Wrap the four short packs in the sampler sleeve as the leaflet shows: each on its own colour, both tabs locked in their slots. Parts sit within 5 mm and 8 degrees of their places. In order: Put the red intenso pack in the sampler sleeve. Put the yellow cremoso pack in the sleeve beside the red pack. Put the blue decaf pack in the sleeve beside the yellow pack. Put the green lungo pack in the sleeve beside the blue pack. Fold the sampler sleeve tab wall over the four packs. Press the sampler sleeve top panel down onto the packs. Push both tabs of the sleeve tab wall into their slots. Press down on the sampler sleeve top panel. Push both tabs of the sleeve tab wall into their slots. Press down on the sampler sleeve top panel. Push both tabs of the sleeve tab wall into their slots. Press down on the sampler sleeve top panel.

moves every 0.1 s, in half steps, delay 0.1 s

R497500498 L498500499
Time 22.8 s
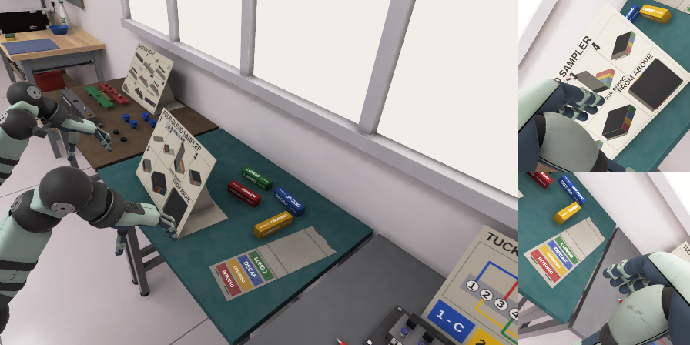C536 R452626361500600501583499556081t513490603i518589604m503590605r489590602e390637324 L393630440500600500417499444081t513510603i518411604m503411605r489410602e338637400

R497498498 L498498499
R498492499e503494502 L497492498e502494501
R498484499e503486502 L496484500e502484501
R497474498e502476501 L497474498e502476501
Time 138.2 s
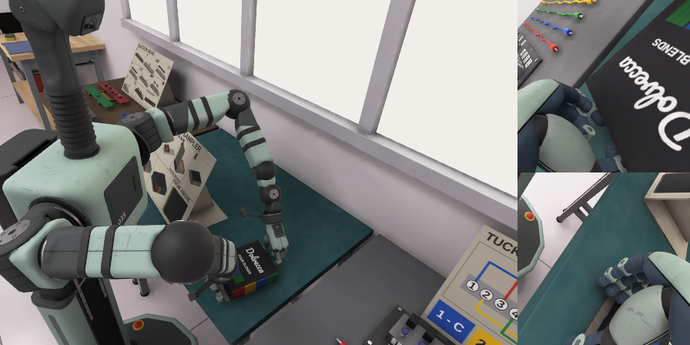C536 R483702386515598489454517587057t513504605i518574605m503574605r489575602e479596330 L520703416485598491451500587009t514476590i515445592m505464562r492466556e488608486

R507500503 L496498499
L495498497
R504500501 L493498497
Lt501500501e499508504
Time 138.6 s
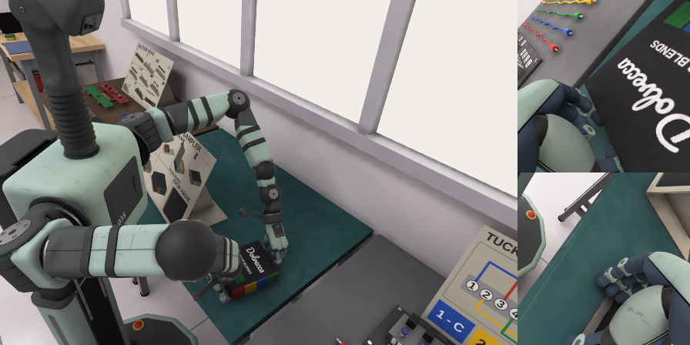C536 R485703387515598489453517587057t513504605i518574605m503574605r490575602e479596330 L520703416485598491451500587009t513476590i515445592m505464562r492466556e488608486

R502498502 L493500497
R502498502500502498500
Lt502500500i500500499
Rr498501500
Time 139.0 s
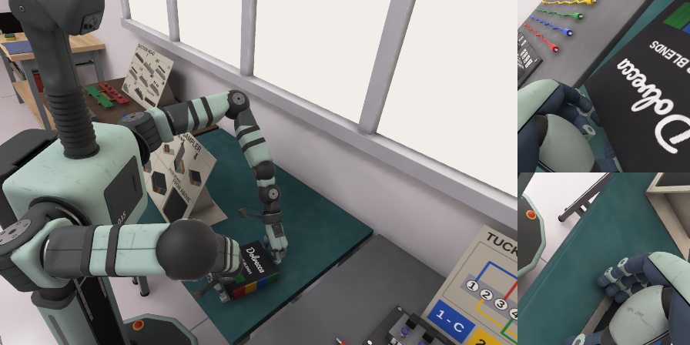C536 R485703387516598489453517587057t513504605i518574605m503574605r491575602e479596331 L520703416485598491451500587009t513476591i514445592m505464562r492466556e487609487

Rr497501500 Lt503500500
R500498500 L495500497
R498498498 L498498498
R498496498r497501501
Rr497501501 Lt503500500
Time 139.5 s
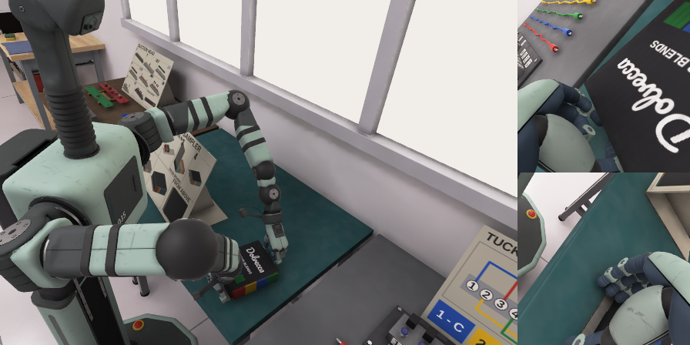C536 R485703387516598489453518587057t513504605i518574605m503574605r490575602e479596331 L520703416485598491451500587009t514476590i515445591m505463562r492466556e488609487

R500494500
R500494500
hold
Rr498500499
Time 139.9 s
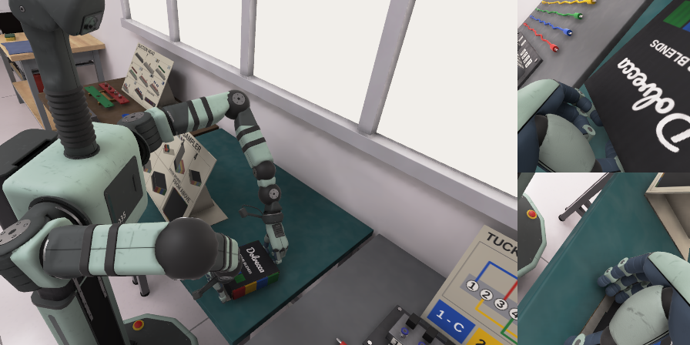C536 R484702387516598488453518587057t513504605i518574605m503574605r489576603e479595330 L520703416485598491451500587009t514476590i515445591m505463562r492466556e488609487

hold
hold
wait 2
R498498500r499500500
R496498499 L498500498
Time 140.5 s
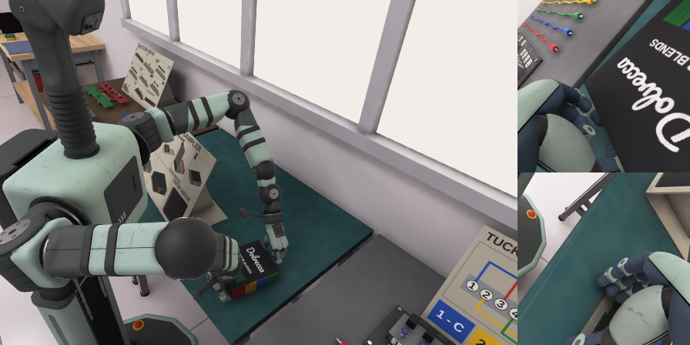C536 R484702387516598488453518587057t513504605i518574605m503574605r489575602e479595330 L520703416485598491451500587009t514476590i515445591m505463562r492466556e488609487

R495498497
R495498497 L498498498
R495498497 L498498498
Rr500501500
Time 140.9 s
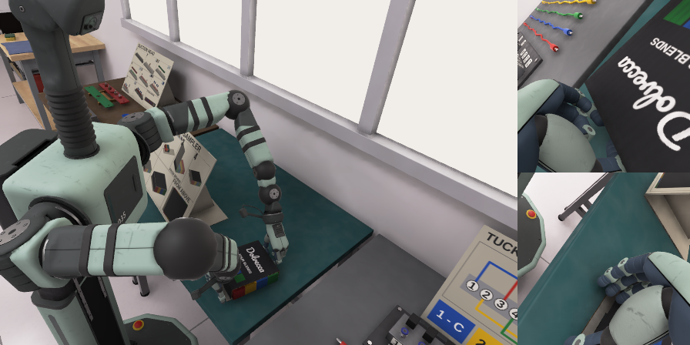C536 R484702386516598489454518587057t513504605i518574605m503574605r489575602e479595330 L520703416485598491451500587010t515476590i515445591m505463562r492466556e488609487

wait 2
Lt501500500
hold
R498496498 Lt500500501
R496490499
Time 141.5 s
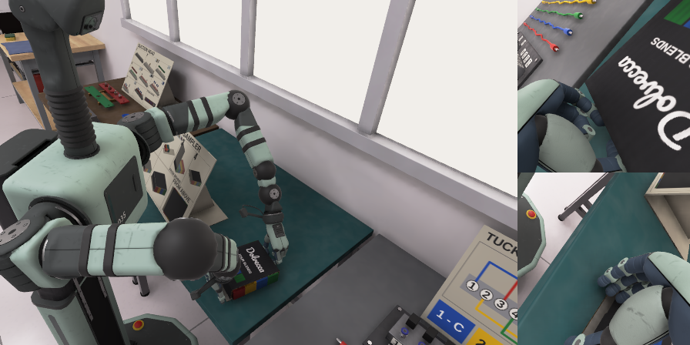C536 R484702386516598489454518587057t513504605i518574605m503574605r489575602e479595330 L520703416485598491451500587010t516476590i515445591m505463562r492466556e488609487

R495484497
R493480497
R495482497r500500501
R496486499 Lt500500499
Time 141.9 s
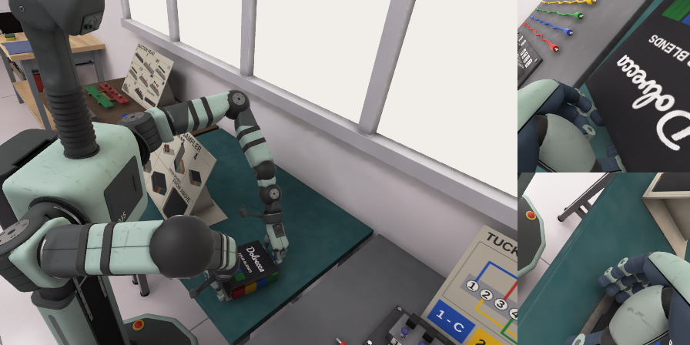C536 R483699386516598489454518587057t513504605i518574605m503574605r489575602e477592329 L520703416485598491451500587010t515476591i515445591m505463562r492466556e488609487

R498494498
R500504500
R502514500
R502516502r500500499
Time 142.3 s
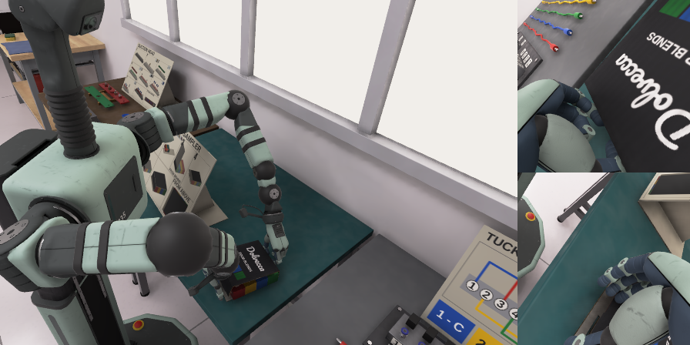C536 R483698386516598489454518587057t513504605i518574605m503574605r490575603e478592329 L520703416485598491451500587010t515476590i515445591m505463562r492466556e488609487

R502516502
R502512502r499500499
R502508500 Lt500499500
hold
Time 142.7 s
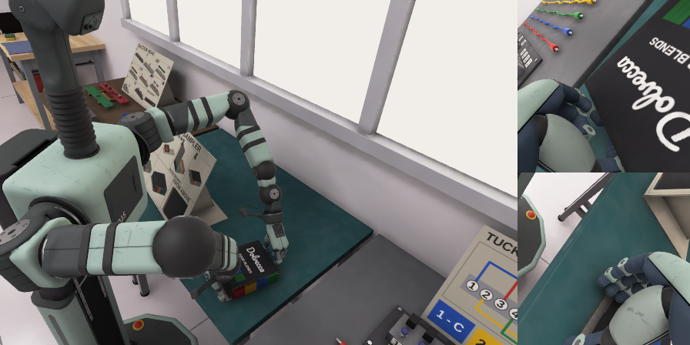C536 R484701386516598489454518587057t513504605i518574605m503574605r490575602e479594330 L520703416485598491451500587010t514476590i515445591m505463562r492466556e488609487

hold
hold
R500498500
R502500502
Rr499499501
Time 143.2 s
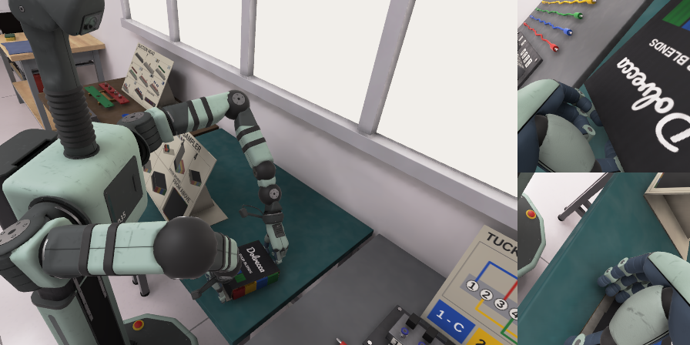C536 R484702387516598489454518587057t513504605i518574605m503574605r490575602e479595330 L520703416485598491451500587009t514476590i515445591m505463562r492466556e488609487

R500504500
Lt501500501
R500504498
R498504498
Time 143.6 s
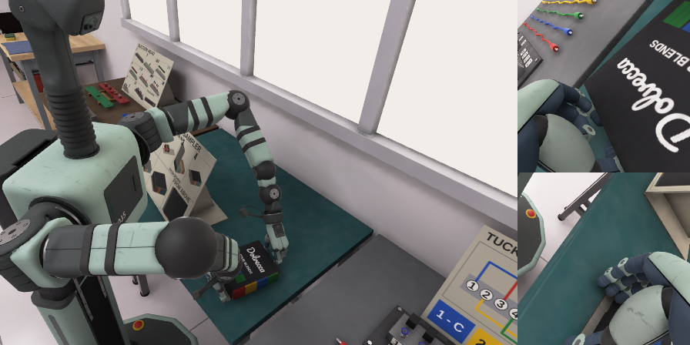C536 R485702387516598489454518587057t513504605i518574605m503574605r490575603e479595331 L520703416485598491451500587009t514476591i515445591m505463562r492466556e488609487

hold
R498502498
Rr499500500 Lt502500500
hold
Rr499501499
hold
R500500500 L495498497t501501499
R502500500 L493498497
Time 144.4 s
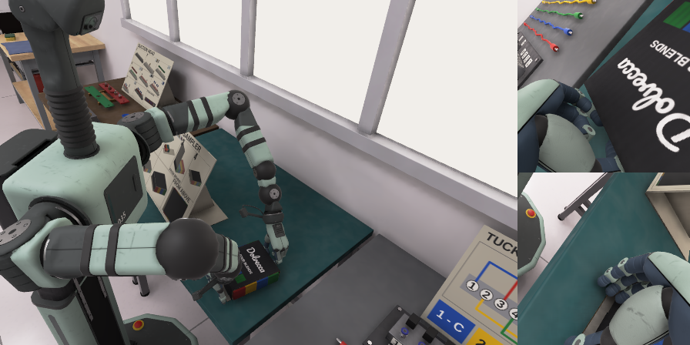C536 R485703387516598489454517587057t513504605i518574605m503574605r490575602e479596331 L520703416485598491451500587009t514476591i515445591m505463562r492466556e488609487

L493498497
R502500502 L493498497t502500500i500500501
Rr498501501
hold
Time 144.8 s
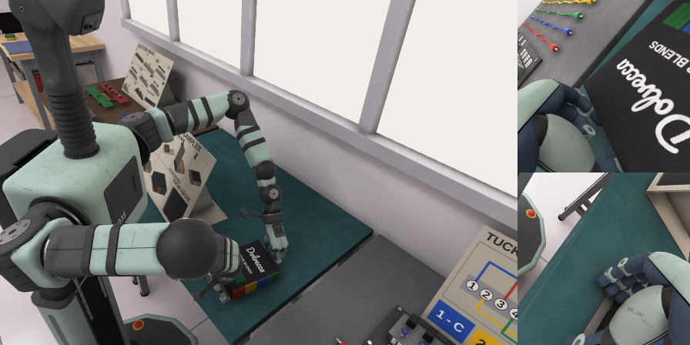C536 R485703387516598489453517587057t513504605i518574605m503574605r491575601e479596331 L520703416485598491451500587010t514477590i514445591m505463562r492466556e487609487

Rr497501501
Lt503500500
hold
R498500498r496502500 L497500496
R493500495 L498500498
R491500494 L500498498
R489496494
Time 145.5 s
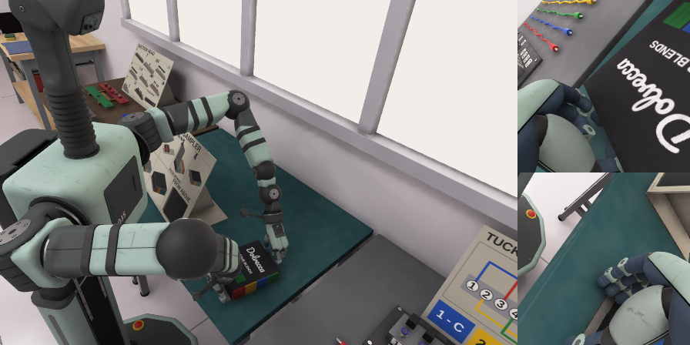C536 R484703387516598489454517587057t513504605i518574605m503574605r488575602e479596330 L520703416484598491451500587010t515477590i515445592m505464562r492466556e488609487

R481484497506502501500 Lt502499500
R474472505514502499500 L498498498
R476464515518504499500r502499500
R484462523518506501500r503499500 Lt500499500
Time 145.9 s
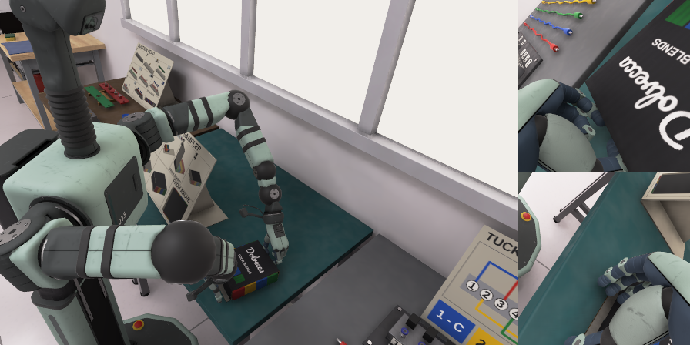C536 R481699387516599495455512588057t513504605i518574605m503574605r487576602e477594326 L520703416484598491451500587009t516476590i515445592m505463562r492466556e488609487

R491462530518508501500e491502473
R498468531516506501500 Lt499500500
R514482530512504500500
R528496527 Lt499500500
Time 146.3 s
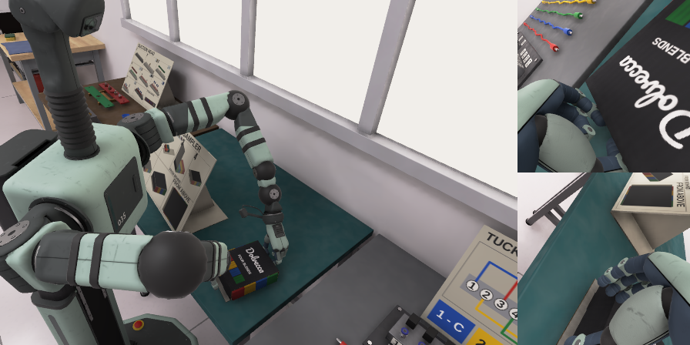C536 R480692394516599506459501591057t513504605i518574605m503574605r489575602e476594322 L520703416485598491451500587009t516476590i515445592m505463562r492466556e487610487

R535506524 Lt499500500
R534510520
R520512510
R504512501
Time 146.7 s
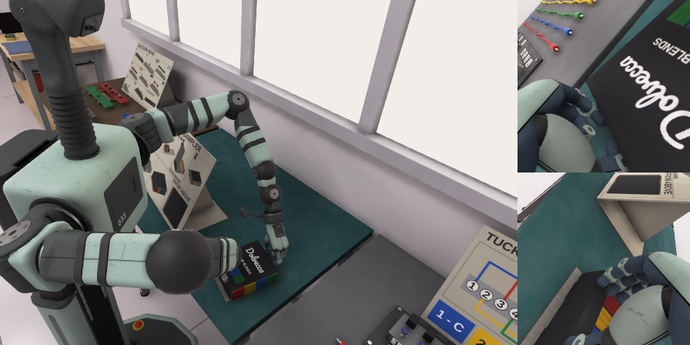C536 R487694399516598507459500591057t513504605i518574605m503574605r489575602e478596326 L520703416485598491451500587009t515476590i515445592m505463562r492466556e487610487

R497512496
R497512496
R497514496
Ri500501501
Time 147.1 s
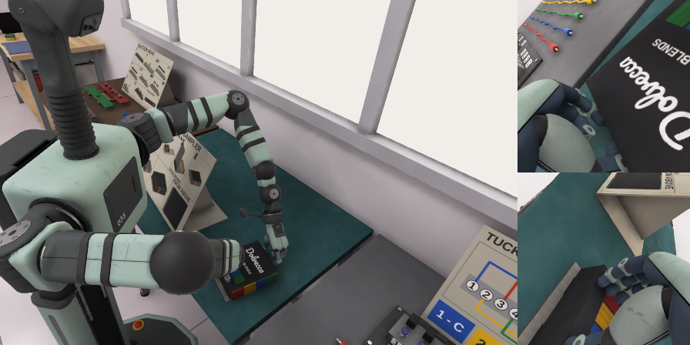C536 R487695399516598508459499591058t512504604i518574605m503574605r489575602e478597326 L520703416485598491451500587009t515476590i515445592m505463562r492466556e487610487

R499516496
hold
Ri500502500
hold
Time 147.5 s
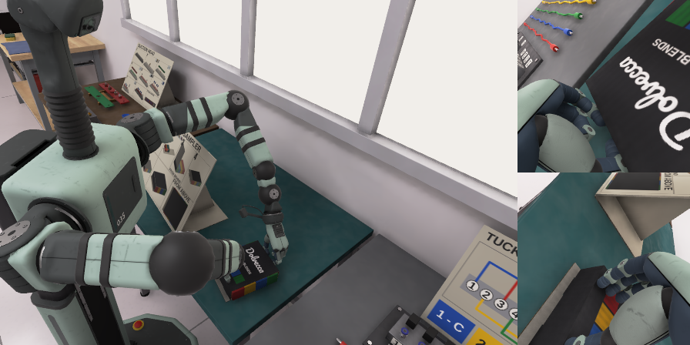C536 R487695399516598508459499591058t512504604i517573605m503574605r489575602e479597326 L520703416485598492451500587009t515476590i515445592m505463562r492466556e488610487

Ri501503500
hold
L500500502
hold
Ri501503500 L500500502
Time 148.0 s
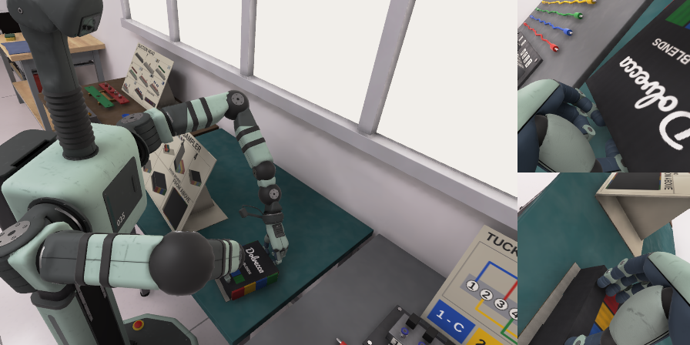C536 R487695399516598508459499591058t512504604i518574605m503574605r489575602e478597326 L520703416485598492451500587009t515476590i515445592m505463562r492466556e488610487

hold
Ri501504500
Rt501501500
R497510496t501497500i501508500m500503500r500503500 L502498502t499504500i499497499
R497500496t501493500i501512499m500507500r500506500 L507498503t499507500i499493499
R495484493t501492500i501512499 L514488508t499509500i499490500
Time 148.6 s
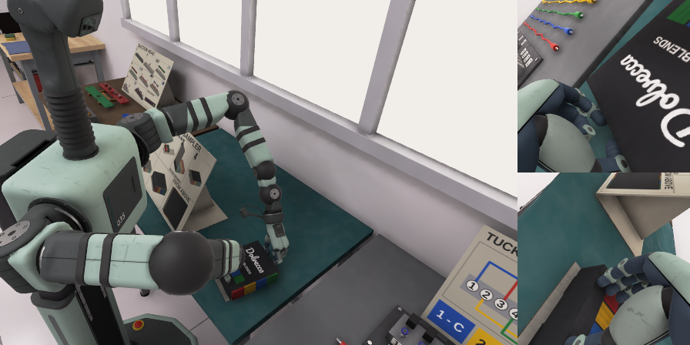C536 R487695399516598508459499591064t513502605i518579606m503577605r489578602e478597326 L521703416485598491451500587013t514479590i514442591m505463562r492466556e488610487

R488462488496500499500t500495500i500508499 L521468512497500505500t498511501i499489500
R484442468489498498500t499499500i499499500 L523438516t499512503i499489503
R479436443480494500500i499495501 L519412513498500502500t499512507i499489506
R478440429474492501500e460428483 L514402508t500512510i500489510
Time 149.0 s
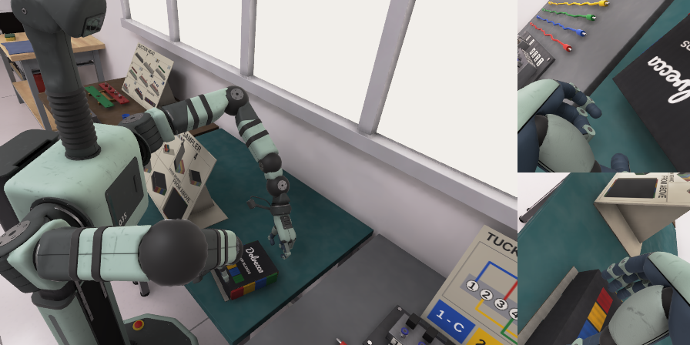C536 R484683390516599498457509590072t513497604i518583605m503581605r489581602e473586324 L527689420482598490451500587036t513494595i513426596m505463562r492466556e485603489

R481450432476492501500 L511412506t500510510i500493510
R489464453484494501500 L509440502
R496484476 L506472501i500498503
hold
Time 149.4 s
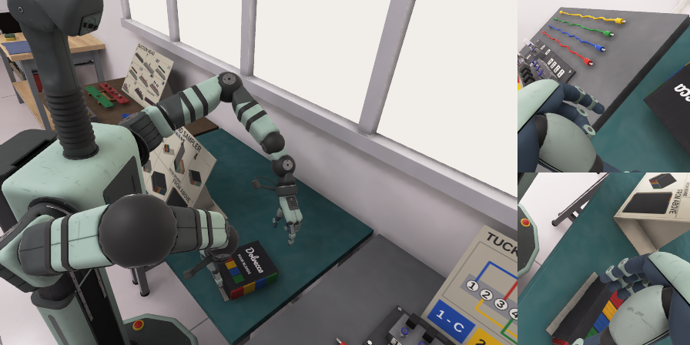C536 R482677382516598489454517587071t512497604i518581605m503581605r489581602e467577321 L528679420482598490451500587048t513502603i513420604m505463562r492466556e482596491

R498500498498500500500
hold
hold
L496498499
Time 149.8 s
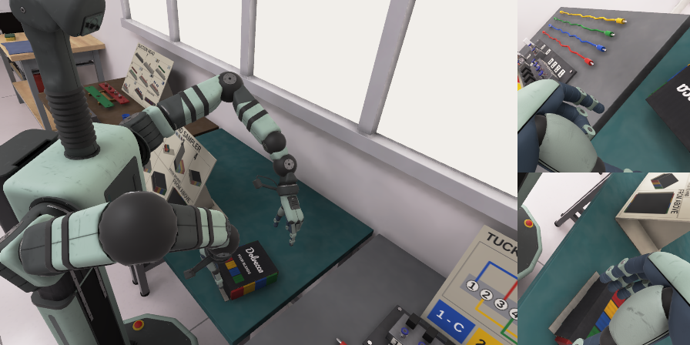C536 R482677382516598488454518587071t512497604i518581605m503581605r489581602e467576322 L528679421482598490451500587048t513502604i513419605m505463562r492466556e482596490

L496498499
L495498497
hold
hold
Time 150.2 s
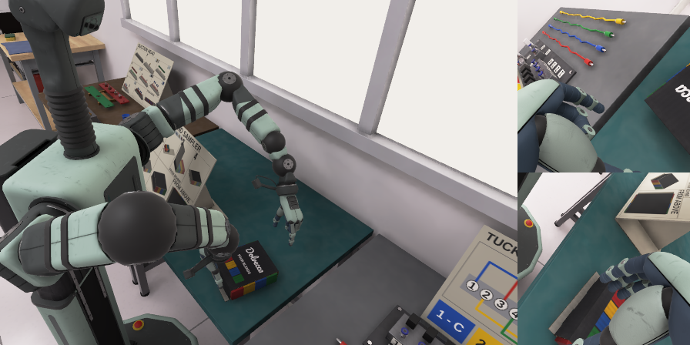C536 R482677382516598488454518587071t512497604i518581605m503581605r489581602e467576322 L528679420482598490451500587048t513502604i513419605m505463562r492466556e482596491

hold
hold
hold
hold
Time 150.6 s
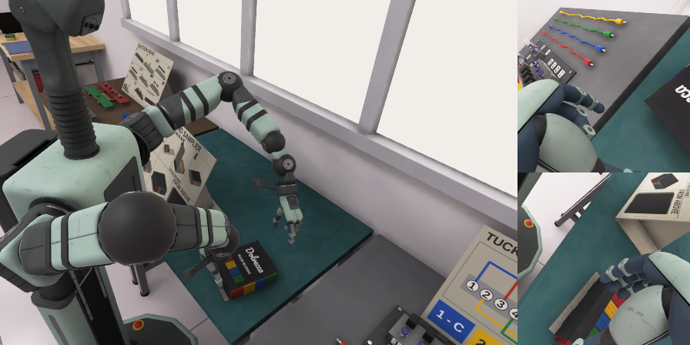C536 R482677382516598488454518587071t512497604i518581605m503581605r489581602e467576322 L528679420482598490451500587048t513502604i513419605m505463562r492466556e482596491

hold
hold
hold
hold
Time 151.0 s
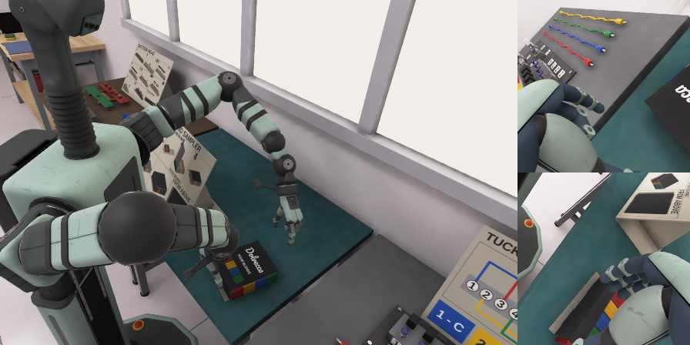C536 R482677382516598488454518587071t512497604i518581605m503581605r489581602e467576322 L528679420482598490451500587048t513502604i513419605m505463562r492466556e482596491

done
